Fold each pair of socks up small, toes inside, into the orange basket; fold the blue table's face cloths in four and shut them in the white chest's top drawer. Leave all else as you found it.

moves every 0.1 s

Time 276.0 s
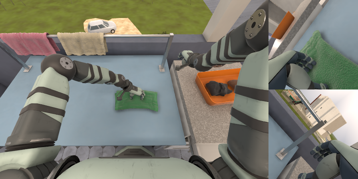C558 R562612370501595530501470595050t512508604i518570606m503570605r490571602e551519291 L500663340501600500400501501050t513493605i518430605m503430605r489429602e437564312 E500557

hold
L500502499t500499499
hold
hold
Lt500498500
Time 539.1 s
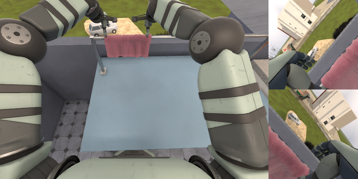C558 R514584403500599516499484599066t512500604i518578605m503578605r489579602e536534301 L458585402500599517501517401066t512500604i518422605m503422605r490421602e436536303 E500557

R501516506 L500516506
R501516503 L500516503
R501516501 L500516501
R501517500 L501516501
R501517500 L500515500
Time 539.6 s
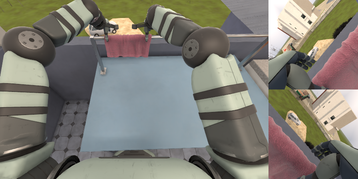C558 R514593406500599517499483599066t512500604i518578605m503578605r489579602e536540304 L458593405500599517501517401066t512500604i518422605m503422605r490421602e437541306 E500557

R501514499 L500514499
R501508498 L500508498
hold
hold
hold
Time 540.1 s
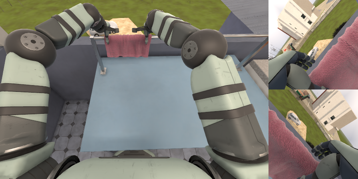C558 R514596406499599517499483599066t512500604i518578605m503578605r489579602e536542305 L458596405500598517501517402066t512500604i518422605m503422605r490421602e436543306 E500557

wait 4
R501499497
hold
hold
R501499498
Rt500504500i500496500m500496500r500497500 Lt500494500i500504500m500504500r500504500
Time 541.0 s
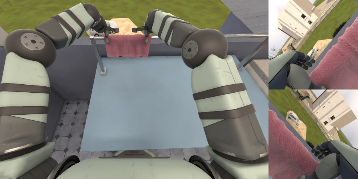C558 R514596406499599517499483599066t512500604i518578605m503578605r489579602e536542305 L458596405500599517501517402066t512500604i518422605m503422605r490421602e436543306 E500557

Rt500505500i500494500m500495500r500495500 Lt500493500i500506500m500505500r500506500
Rt500505500i500494500m500495500r500495500 Lt500493500i500506500m500505500
Rt500505500i500494500m500495500r500495500 Lt500494500i500506500m500505500r500505500
Rt500505500i500494500m500495500r500495500 Lt500494500i500506500m500505500r500505500
Rt500505500i500495500m500495500r500495500 Lt500495500i500505500m500505500r500505500
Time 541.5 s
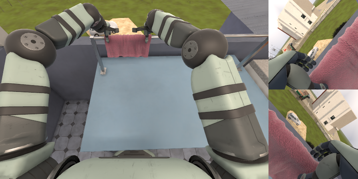C558 R514596406499599517499483599050t513507604i518569605m503571605r489571602e536542305 L458596405500599517501517402048t512491604i517431605m503429605r490429602e436543306 E500557

Rt500505500i500495500m500495500r500495500 Lt500495500i500505500m500505500r500505500
Rt500505500i500495500m500495500r500495500 Lt500496500i500505500m500505500r500505500
Rt500504500i500495500m500495500r500495500 Lt500496500i500505500m500505500r500505500
Rt500504500i500495500m500495500r500495500 Lt500496500i500505500m500505500r500505500
Rt500504500i500495500m500495500r500495500 Lt500496500i500505500m500505500r500505500
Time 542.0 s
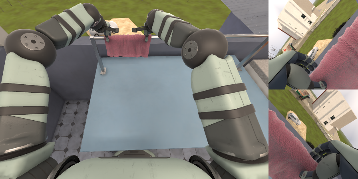C558 R514596406499599517499483599036t513514604i518562605m503563605r489564602e536542305 L458596405500599517501517401036t512486604i517438605m503437605r490437602e436543307 E500557

Rt500504500i500495500m500495500r500495500 Lt500496500i500505500m500505500r500505500
Rt500504500i500495500m500495500r500495500 Lt500495500i500504500m500505500r500505500
Rt500504500i500495500m500495500r500495500 Li500504500m500505500r500505500
Rt500505500i500495500m500495500r500495500 Lt500494500i500505500m500505500r500505500
Rt500505500i500495500m500495500r500495500 Lt500494500m500505500r500505500
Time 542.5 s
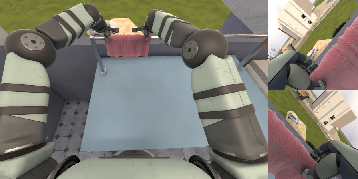C558 R514596406499599517499483599024t513519605i517554605m504556605r490556602e536542305 L458596405500599517501517401027t512485605i517445605m503445605r490445602e436543307 E500557

Rt500505500i500495500m500495500r500495500 Lt500498500i500505500m500505500r500505500
Rt500506500i500494500m500494500r500494500 Li500505500m500505500r500505500
Rt500502499i500493499m500494499r500494499 Li500505500m500505500r500505500
Ri500492499m500493499r500493499 Li500505500m500505500r500505500
Ri500496499m500492499r500492499 Li500506500m500506500r500505500
